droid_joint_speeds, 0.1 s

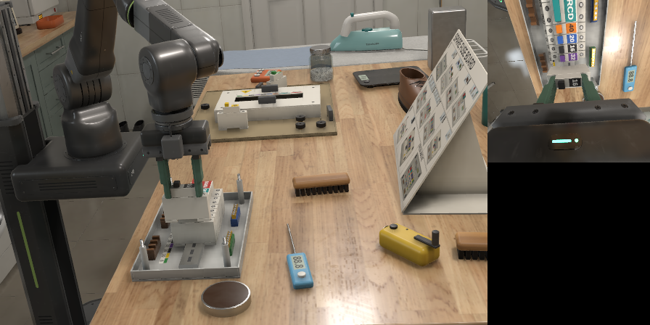R joints 51 51 56 0 73 -141, 408 -533 993, 0 0 -100, 100 1 0, 44. Torso joints 481. Base. Camera 652 -1546 1460, -12 92 -38, 99 9 -10

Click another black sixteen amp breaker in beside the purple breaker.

[0.01, 0.16, 0.09, 0.00, -0.25, -0.01, 0.69, 0.000, 0.000, 0.000, 0.00]
